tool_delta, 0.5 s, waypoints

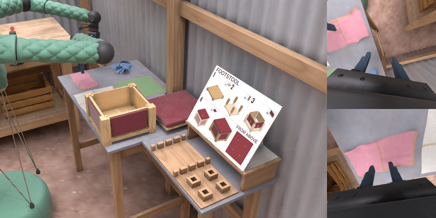R -516 1027 2103, 0 100 0, 49 0 -87, 40. L -477 965 2312, -15 99 -8, 2 9 100, 60. Base. Camera 1103, 0 53 85, 100 -1 0

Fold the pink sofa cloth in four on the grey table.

R507501556501500498497 L500500500 B500500500
